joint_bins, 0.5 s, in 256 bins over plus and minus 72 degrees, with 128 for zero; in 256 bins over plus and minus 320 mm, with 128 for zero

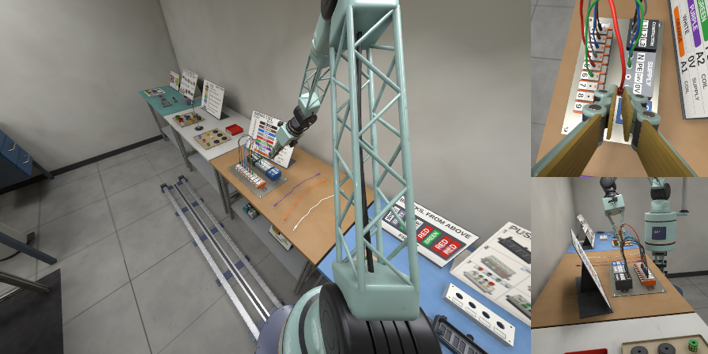R joints 20 43 109 67 27 -101, 855 -153 207, 39 30 -87, 37 -92 -15, 8. Torso joints 228. Base. Head -20 44. Camera 57 182 861, 67 -25 -70, -34 -94 0

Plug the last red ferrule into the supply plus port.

121 138 124 168 117 90 1 128 128 128 128 128 128
